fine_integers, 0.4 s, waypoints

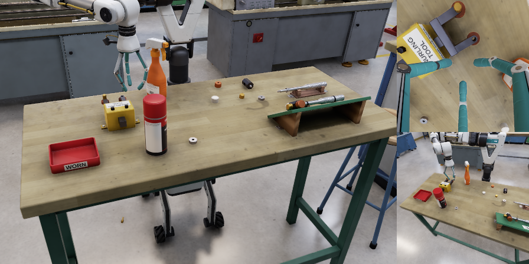R 393 -310 1105, 0 0 -100, -52 85 0, 46, tips 0 -30 200, 25 15 200, -25 15 199. Base. Camera 1678 -504 1714, -79 29 -54, 33 94 3
39317,-30973,110501,-8539,30212,-14,4582,0,-2959,19958,2529,1454,19972,-2514,1479,19920,0,0,0

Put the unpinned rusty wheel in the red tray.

34754,-34271,107211,-8546,30219,-25,4625,0,-2985,19941,2537,1473,19966,-2544,1482,19914,-3,-1,0
